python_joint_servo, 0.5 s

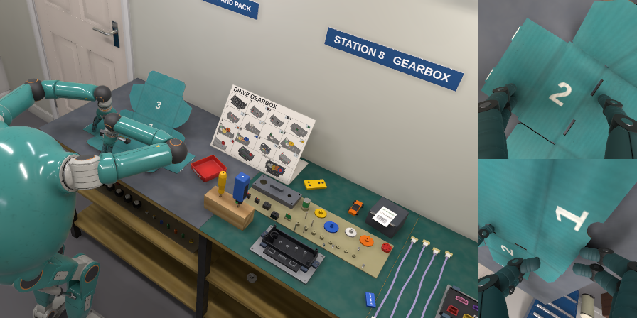R joints 99 59 -67 129 71 -69 -107, 436 -15 28, 23 39 -89, -88 -30 -36, 48, tips 0 -32 129, 12 38 132, -12 28 130. L joints 104 44 -65 97 -110 99 11, 555 78 19, 21 13 -97, 47 -88 -2, 126, tips 0 72 145, 12 -71 147, -12 -72 147. Torso joints 360. Base. Camera -694 -1099 1273, 71 29 -64, 44 -89 9
right.servo_j([1.735, 1.028, -1.164, 2.255, 1.232, -1.205, -1.870])
right.gripper.move(0.048)
right.move_thumb(0.000, -0.032, 0.129)
right.move_index(0.012, 0.038, 0.132)
right.move_middle(-0.012, 0.028, 0.130)
left.servo_j([1.821, 0.766, -1.139, 1.687, -1.917, 1.729, 0.188])
left.gripper.move(0.126)
left.move_thumb(0.000, 0.072, 0.145)
left.move_index(0.012, -0.071, 0.147)
left.move_middle(-0.012, -0.072, 0.147)
torso.move(0.360)
base.move(0.000, 0.000, 0.000)

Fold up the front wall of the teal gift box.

right.servo_j([1.800, 1.038, -1.136, 2.099, 1.417, -1.214, -1.922])
right.gripper.move(0.035)
right.move_thumb(0.000, -0.031, 0.130)
right.move_index(0.012, 0.019, 0.127)
right.move_middle(-0.012, 0.029, 0.130)
left.servo_j([1.801, 0.762, -1.154, 1.678, -1.929, 1.709, 0.181])
left.gripper.move(0.113)
left.move_thumb(0.000, 0.069, 0.147)
left.move_index(0.012, -0.070, 0.147)
left.move_middle(-0.012, -0.061, 0.150)
